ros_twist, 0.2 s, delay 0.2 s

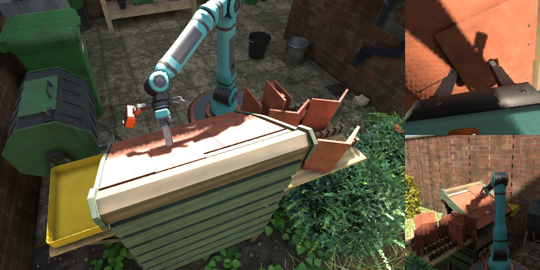R 786 106 950, 50 54 -68, 55 41 73, 74. Base. Camera 1204 503 1630, -57 -34 -75, -51 86 0

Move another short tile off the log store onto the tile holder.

twist: {linear: {x: 0.008, y: -0.009, z: 0.017}, angular: {x: 0.26, y: 0.37, z: 0.49}}
gripper: {position: 0.072}
cmd_vel: {linear: {x: 0.000, y: 0.000}, angular: {z: 0.00}}
